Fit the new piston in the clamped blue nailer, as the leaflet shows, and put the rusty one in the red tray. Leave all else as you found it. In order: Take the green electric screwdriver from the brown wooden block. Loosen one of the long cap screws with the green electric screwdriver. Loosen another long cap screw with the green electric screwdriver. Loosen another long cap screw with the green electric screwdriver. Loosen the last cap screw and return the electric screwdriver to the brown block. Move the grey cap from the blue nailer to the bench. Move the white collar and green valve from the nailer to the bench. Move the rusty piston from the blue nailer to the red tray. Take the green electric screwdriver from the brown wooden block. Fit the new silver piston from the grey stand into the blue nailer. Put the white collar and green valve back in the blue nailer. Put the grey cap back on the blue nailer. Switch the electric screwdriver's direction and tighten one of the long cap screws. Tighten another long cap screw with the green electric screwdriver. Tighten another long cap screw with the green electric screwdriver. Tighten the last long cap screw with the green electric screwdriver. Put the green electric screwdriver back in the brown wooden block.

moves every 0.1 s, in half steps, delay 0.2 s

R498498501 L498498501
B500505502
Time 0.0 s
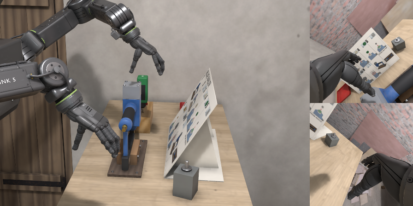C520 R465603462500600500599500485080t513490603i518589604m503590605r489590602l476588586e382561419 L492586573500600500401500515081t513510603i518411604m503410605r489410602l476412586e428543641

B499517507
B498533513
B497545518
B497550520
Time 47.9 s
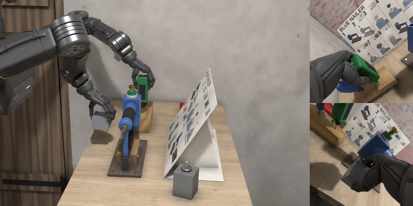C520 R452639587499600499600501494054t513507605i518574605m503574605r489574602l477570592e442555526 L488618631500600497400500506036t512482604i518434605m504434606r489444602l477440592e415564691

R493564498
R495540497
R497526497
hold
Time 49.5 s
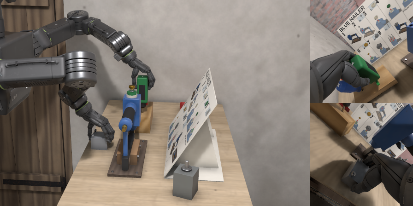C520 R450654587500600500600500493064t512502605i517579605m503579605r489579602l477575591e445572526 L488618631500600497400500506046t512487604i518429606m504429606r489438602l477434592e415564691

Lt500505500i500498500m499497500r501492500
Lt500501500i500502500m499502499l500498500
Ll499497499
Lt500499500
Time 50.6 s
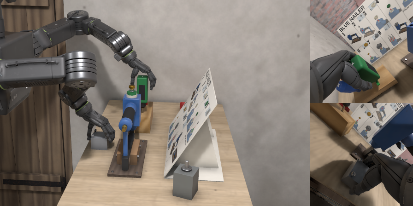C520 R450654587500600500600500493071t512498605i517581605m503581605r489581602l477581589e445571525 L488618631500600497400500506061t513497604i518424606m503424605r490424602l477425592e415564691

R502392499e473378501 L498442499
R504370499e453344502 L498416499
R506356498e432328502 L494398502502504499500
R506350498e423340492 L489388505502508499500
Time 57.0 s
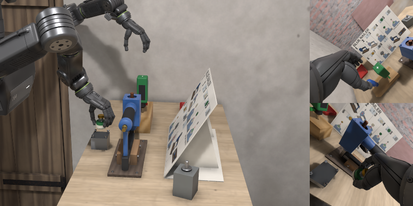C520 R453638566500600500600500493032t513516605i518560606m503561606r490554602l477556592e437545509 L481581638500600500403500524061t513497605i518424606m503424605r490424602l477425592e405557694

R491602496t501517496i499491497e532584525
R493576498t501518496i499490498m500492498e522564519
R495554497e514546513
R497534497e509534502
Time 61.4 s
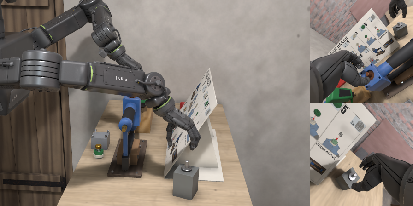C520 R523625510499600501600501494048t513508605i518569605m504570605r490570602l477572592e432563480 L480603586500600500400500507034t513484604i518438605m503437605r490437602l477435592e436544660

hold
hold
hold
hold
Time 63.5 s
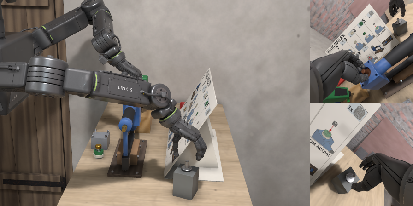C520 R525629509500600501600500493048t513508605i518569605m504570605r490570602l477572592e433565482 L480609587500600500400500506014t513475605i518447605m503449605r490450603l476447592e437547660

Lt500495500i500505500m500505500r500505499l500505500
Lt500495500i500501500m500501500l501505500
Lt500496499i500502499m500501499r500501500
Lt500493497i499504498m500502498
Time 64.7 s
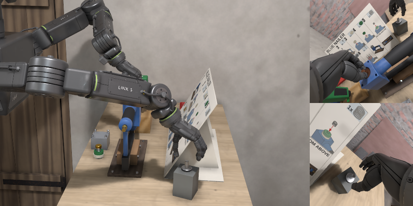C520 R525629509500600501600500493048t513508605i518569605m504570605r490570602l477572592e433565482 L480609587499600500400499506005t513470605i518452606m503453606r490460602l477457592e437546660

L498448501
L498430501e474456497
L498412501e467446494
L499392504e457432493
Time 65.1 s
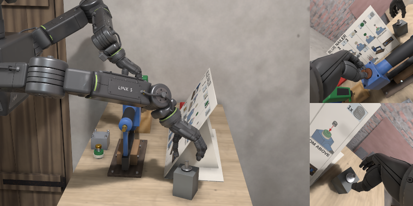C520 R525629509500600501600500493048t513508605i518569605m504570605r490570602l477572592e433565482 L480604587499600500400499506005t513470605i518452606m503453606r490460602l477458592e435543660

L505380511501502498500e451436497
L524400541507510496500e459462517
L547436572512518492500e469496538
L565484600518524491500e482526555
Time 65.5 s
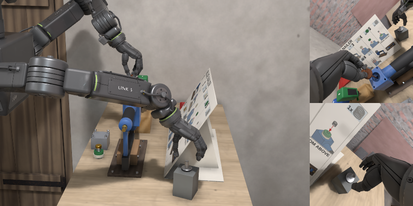C520 R525629509500600501600500493048t513508605i518569605m504570605r490570602l477572592e433565482 L480588588500600500400500506005t513470605i518452606m503453606r490460602l477458592e428533660

L572520613520526488500t500492497i499505498e494550562
L573546615522526488500
L573558615522526488500
L572564613522526488500t501492498
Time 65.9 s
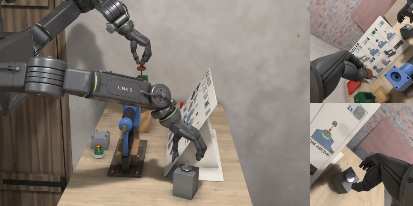C520 R525629509500600501600500493048t513508605i518569605m504570605r490570602l477572592e433565482 L490585603505599509402503519005t513470605i518452606m503453606r490460602l477458592e425539670

L572566613522526490500
L570566613523528487500
L570568613523528487500e496550532
L570568612522528488500e498556530
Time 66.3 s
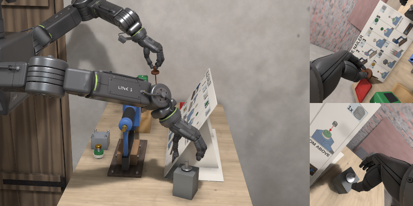C520 R525629509500600501600500493048t513508605i518569605m504570605r490570602l477572592e433565482 L503594620513597519406506534005t513470605i517452606m503453606r490460602l477458592e425548678

L572568611522526488500e502562524
L572568611522526488500e505560519
L572568613522526488500
L572568613522526488500
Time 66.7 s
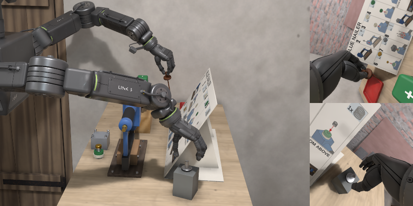C520 R525629509500600501600500493048t513508605i518569605m504570605r490570602l477572592e433565482 L514605638522594527413506548005t513470605i517452606m503453606r490460602l477458592e424557682

L570566613522528488500
L570566612521528486500
L572566611521528486500
L574566610523526485500
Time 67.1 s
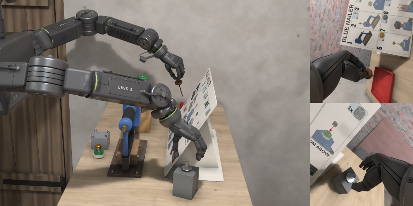C520 R525629509500600501600500493048t513508605i518569605m504570605r490570602l477572592e433565482 L526616656531589534421504561005t513470605i517452606m503453606r490460602l477458592e427565683

L571564607521524486500
L554560585518520489500
L532554558
L514536527
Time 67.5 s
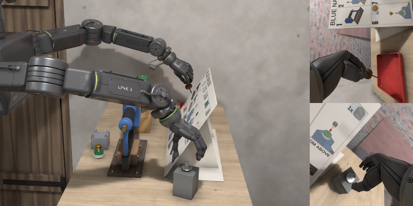C520 R525629509500600501600500493048t513508605i518569605m504570605r490570602l477572592e433565482 L538626674542582538431501573005t513470605i517452606m503453606r490460602l477458592e433577678

hold
L500506500501502498500
hold
hold
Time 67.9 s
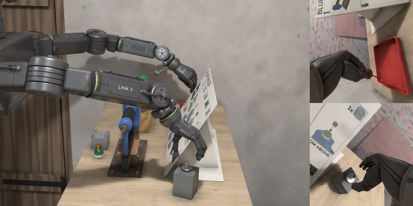C520 R525629509500600501600500493048t513508605i518569605m504570605r490570602l477572592e433565481 L542632679545580539434500575005t513470605i517452606m503453606r490460602l477458592e435582676

hold
hold
hold
hold
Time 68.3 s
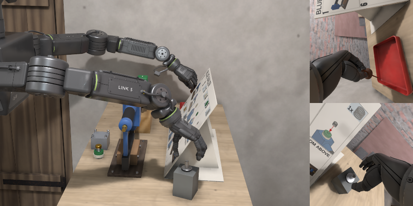C520 R525629509500600501600500493048t513508605i518569605m504570605r490570602l477572592e433565482 L542632679546580539435500576005t513470605i517452606m503453606r490460602l477458592e435582676

L495494497
L495494495
Lt500492497i500506498
hold
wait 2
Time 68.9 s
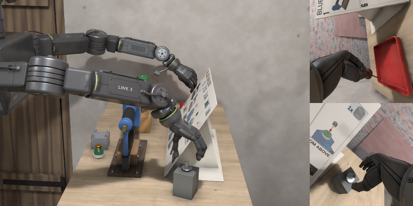C520 R525629509500600501600500493048t513508605i518569605m504570605r490570602l477572592e433565482 L542632679546580539435500576004t513470604i518452606m503453606r490460602l477458592e435582676

L494508500
L490522501502498499500
L490534501
L490542501
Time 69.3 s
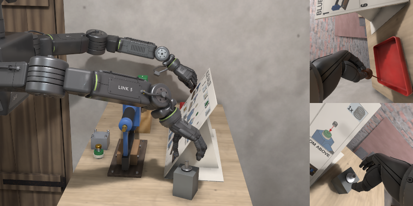C520 R525629509500600501600500493048t513508605i518569605m504570605r490570602l477572592e433565482 L541633679546580539435500576004t513470604i518452606m503453606r490460602l477458592e435582676

L489542497
L485542492e503512497
L482536486
L476534482
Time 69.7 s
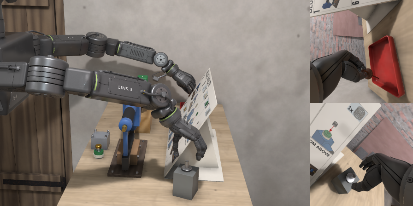C520 R525629509500600501600500493048t513508605i518569605m504570605r490570602l477572592e433565482 L540640679545580540434500575004t513470604i518452606m503453606r490460602l477458592e434585676

L474532480
L475532478
L478532481
L481530484
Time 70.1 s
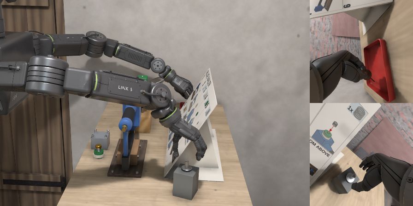C520 R525629509500600501600500493048t513508605i518569605m504570605r490570602l477572592e433565482 L537646676546579540434500575005t513470604i518452606m503453606r490460602l477458592e433585678

L484524488
L487518491
hold
hold
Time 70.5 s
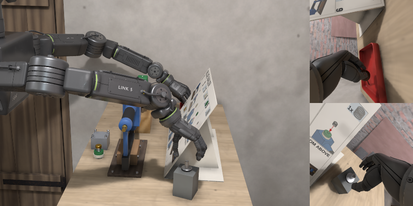C520 R525629509500600501600500493048t513508605i518569605m504570605r490570602l477572592e433565482 L535650674546579540434500575005t513470604i518452606m503453606r490460602l477458592e432585679

hold
hold
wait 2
Lt500496499i500503499m500502499
Lt499500500i500501500m500501500
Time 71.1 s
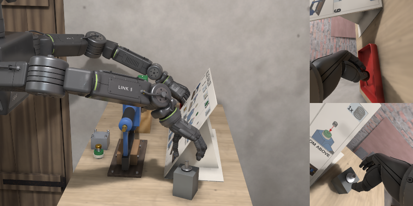C520 R525629509500600501600500493048t513508605i518569605m504570605r490570602l477572592e433565482 L535651674546579540434500575005t513470604i518452606m503453606r490460602l477458592e432585679

Lt500501500i500499500m500499500r500499500l500499500
Lt500502500i500498500m500498500r500498500l500498500
Lt500502500i500497500m500497500r500497500l500497500
Lt500502500i500497500m500496500r500496500l500496500
Lt500507500i500492500m500491500r500488501l499489500
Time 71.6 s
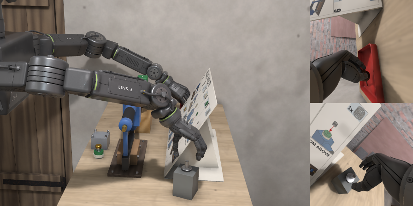C520 R525629509500600501600500493048t513508605i518569605m504570605r490570602l477572592e433565482 L535651674545580540434500575010t512473605i518449606m503451606r490458602l477456592e432585679

Lt500512500i500488500m500487500r500484501l499482500
Lt500517500i500484500m500486500r500481500l499480501
Lt500518500i500483500m500484500r500481500l500478500
Lt500519500i500482500m500482500r500479500l501483498
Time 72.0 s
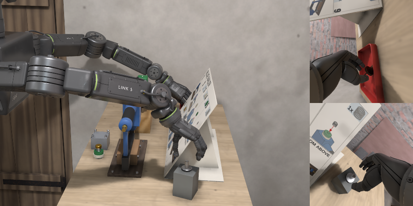C520 R525629509500600501600500493048t513508605i518569605m504570605r490570602l477572592e433565482 L535651674545580540434500575033t512484605i518438606m503439606r490442603l476439592e432585679

Lt500516499i500484499m500482499r500483501l501487496
Lr500486499l501491497
Ll500493497
hold
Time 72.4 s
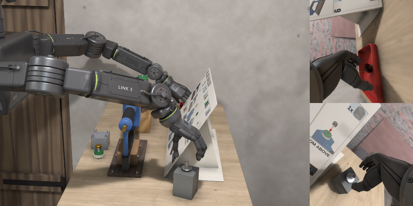C520 R525629509500600501600500493048t513508605i518569605m504570605r490570602l477572592e433565482 L535651674545580540434500575073t512503604i518418605m503418605r490420603l477420589e432585679

hold
L497490497
L497478497
L495462497
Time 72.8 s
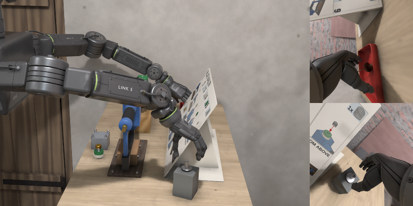C520 R525629509500600501600500493048t513508605i518569605m504570605r490570602l477572592e433565482 L535651674545580540434500575076t512505604i518416605m503416605r490416602l476416588e432585679

L496444499
L496420499
L495392497e487446512
L489376489497496503500e483432513
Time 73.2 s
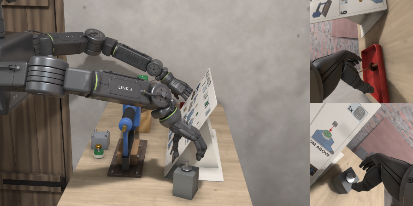C520 R525629509500600501600500493048t513508605i518569605m504570605r490570602l477572592e433565482 L535643674545580540434500575076t512505604i518416605m503416605r490416602l476416588e431581680

L475374476491488505500
L456386460484480509500
L439402444477470513500e461452525
L428414435473466514500e459462526
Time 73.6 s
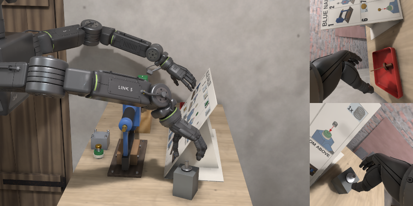C520 R525629509500600501600500493048t513508605i518569605m504570605r490570602l477572592e433565482 L532625671542582539431501572076t512505604i518416605m503416605r490416602l476416588e427570684

L422420428471462514500e464464520
L420422427469460515500e467468517
L419424425469460517500e472468512
L419424425469460517500e475472509
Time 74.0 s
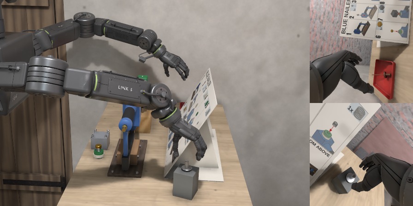C520 R525629509500600501600500493048t513508605i518569605m504570605r490570602l477572592e433565482 L520612661529590533418506557076t512505604i518416605m503416605r490416602l476416588e420564688

L417426425469460517500e482470503
L417428425469462517500e485470500
L415430424469462517500e487468497
L414436422467462517500
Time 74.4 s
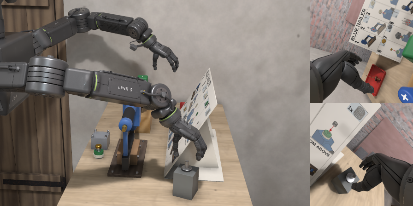C520 R525629509500600501600500493048t513508605i518569605m504570605r490570602l477572592e433565482 L508601649516596522407507537076t512505604i518416605m503416605r490416602l476416588e416560689

L412440420467460517500
L418448427471464516500e494464491
L429456438477470515500e497466488
L449470456482478511500e497472490
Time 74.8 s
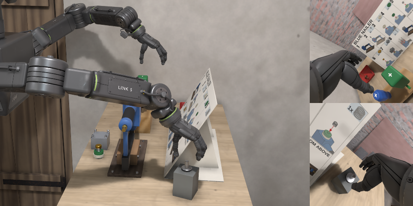C520 R525629509500600501600500493048t513508605i518569605m504570605r490570602l477572592e433566482 L494592636505600507401504516076t512505604i518416605m503416605r490416602l476416588e414555689

L470482473e500484494
hold
hold
hold
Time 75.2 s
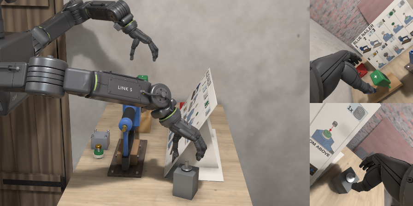C520 R525629509500600501600500493048t513508605i518569605m504570605r490570602l477572592e433565482 L488588631500600500400500507076t512505604i518416605m503416605r490416602l476416588e413552688

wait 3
L498500499
L498502501
hold
L498500501
hold
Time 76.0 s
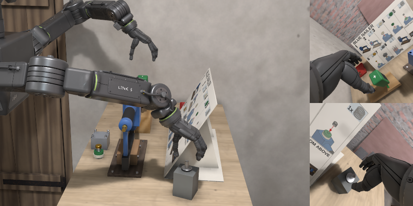C520 R525629509500600501600500493048t513508605i518569605m504570605r490570602l477572592e433565482 L488588631500600500400500507076t512505604i518416605m503416605r490416602l476416588e413552688

hold
R499504502t500505500i500495500m500495500r500495500l500495500 L496524501500502500500t500493500i499506500m500506500r500506500l500501501
R497508505 L496552501
R498514509498500501500t500505500i500495500m500495500r500495500l500495500 L497580503500504500500t500493500i500506500m500506500r500506500l500502501
R498516509t500505500i500495500m500495500r500495500l500495500 L497596503t500493500i500506500m500506500r500506500l500504502
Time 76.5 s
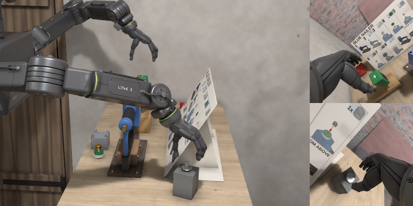C520 R525629509500600501600500493044t513510605i518567605m504568605r490568602l477569592e434566482 L488590631500600500400500507070t512502604i518420605m503419605r490419602l476416588e413553689

R498518507t500504500i500495500m500495500r500495500l500495500 L497602503502504499500t500493500i500506500m500505500r500506500l500504502
R499518504t500504500i500495500m500495500r500495500l500495500 L496600501502504499500t500493500i500506500m500505500r500506500l500505502e508530506
R498518501t500504500i500494500m500495500r500495500l500495500 L496590499t500494500i500506500m500505500r500505500l500504502e511526501
R498516501t500505500i500494500m500495500r500495500l500495500 L496578499499502498500t500495500i500506500m500505500r500505500l500504501e508520500
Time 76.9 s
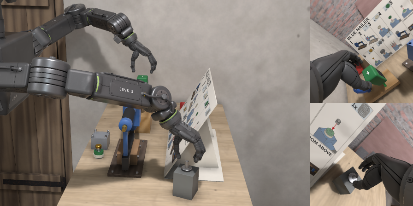C520 R525632510500600500600500493032t513516605i518561605m504562605r490561602l477563592e434567483 L488604631499600500400499509054t512493604i518427605m503426605r490426602l477421590e414559690

R496514499t500505500i500494500m500495500r500495500l500495500 L496560499t500495500i500505500m500505500r500505500l500505501
R496512499t500505500i500494500m500495500r500495500l500495500 L496542499i500505500m500505500r500505500l500504500
R496508499t500505500i500494500m500495500r500495500l500495500 L498524499t500496500i500505500m500504500r500505500l500502499
Rt500505500i500494500m500495500r500495500l500495500 Li500500501m500505500r500505500
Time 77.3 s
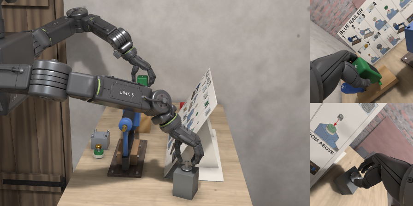C520 R525635511500600500600500494021t513521605i518554606m504556605r490555602l477557592e435568483 L488617631500600500401500510042t512487604i517434605m503432605r490432602l477429593e415562691

R498502501t500505500i500494500m500495500r500495500l500495500 Lt500501500m500499500r500504500
Rt500506500i500494500m500495500r500495500l500495500 Lt501486498i500508499m500503500l500505499
Rt500506500i500494500m500495500r500495500l500495500 Lt503471492i500517496m501507499l500507500
Rt500502500m500495500r500495500l501494500 Lt505461485i499522494m501512497r500501500
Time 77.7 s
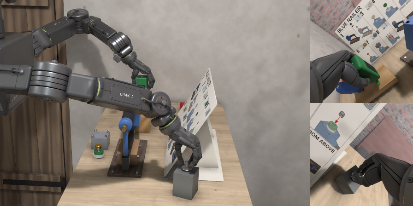C520 R525636510500600500600500493009t513527605i518547606m504550605r490549602l476551592e435569483 L488619631500600500401500510041t512487604i518434606m503434605r490438602l477430592e415562691

Rt500504499i499497499m500499500r500493500l501494500 Lr500502500
Rt501509497i499496498m500499498 Lt505462484i499524493m500514496r500505500l500503500
Rt501510496 L498498501
Rt501511497i499495498m500497498r500497500l500497500 Lr500504500
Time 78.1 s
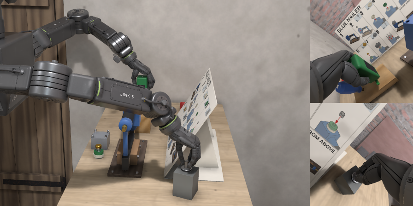C520 R525636511500600500600500493005t513528605i518544606m504547606r489543603l477544592e435569483 L488619631500600500401500510036t512483604i517435605m504434605r490438602l477437592e415562691

R498498499t500507498i500496499m500495498 Lr500502500
Rt499504499
Ri500497499
Rt499505499
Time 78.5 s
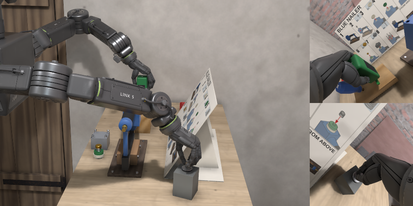C520 R525636511500600500600500493001t513531604i518542605m503549605r489539603l477541592e435569483 L488619631500600500401500510036t513483604i517435605m503434605r489441602l477439592e415562691

Ri499499500 L498498499
R498492499 L498488499
R498484499t499506498 L498474499
R498472499i500498499 L498440499
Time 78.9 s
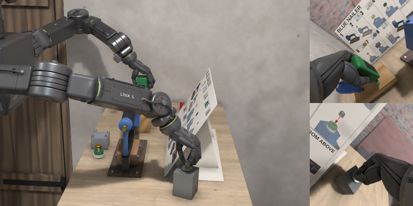C520 R525636511500600500600500493002t513530605i518542605m503548605r489539603l477540592e435569483 L488619631500600500401500510036t513483604i517435605m503434605r489441602l477439592e415562691

R496460499m501495498 L498406499
R496450499e496476501 L496378499
R496442501t499507498m501494498e497470505 L494366500
R496430499 L490360501500504500500
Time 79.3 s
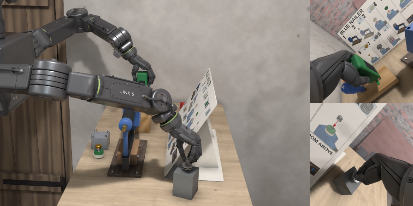C520 R525632510500600500600500493001t513531605i518541605m503549605r490539603l477540592e434566483 L488610631500600500400500510036t513483604i517435605m503434605r489441602l477439592e413559691

R496418499 L484360500498508501500t503462484
R498398499m500495498 L476362502496512501500e484462494
R495386504 L472362504496514501500e482462495
R482388526 L471362506496516501500e479454491
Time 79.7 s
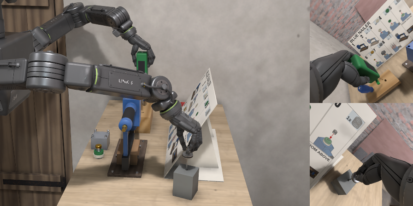C520 R525621510500600500600500493001t513531605i518541605m504549606r490539603l477540592e433560482 L487589632500600499401500512036t513483604i517435605m503434605r489441602l477439592e411554690

R465400553m500494498 L471366506496516501500e480450487
R448420583t500507498m500494497 L474382505496514501500e484454486
R437438602 L478406502496510501500e486460485
R430450615 L484438502e491474490
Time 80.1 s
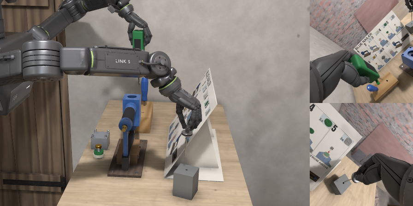C520 R522604515500600500600500493001t513531605i518542605m503549606r490539603l477540592e430552483 L483568633499600497402500520036t513483604i517435605m503434605r489441602l477439592e408547689

R427456620 Le496484493
R425458620 L496484499499502498500
R424458622
R424456622 L498496499
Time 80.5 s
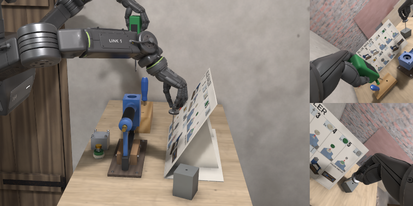C520 R512596533501600500600499493001t513531605i518542605m503548606r490539603l477540592e428544488 L481559633498600496403499523036t513483604i517435605m503434605r489441602l477439592e406543687

R424456622e498454563
R424458622t498507498i500499500m501494497e498454569
R424458623e497456573
R425458620e496460578 Lt502462484r501501499
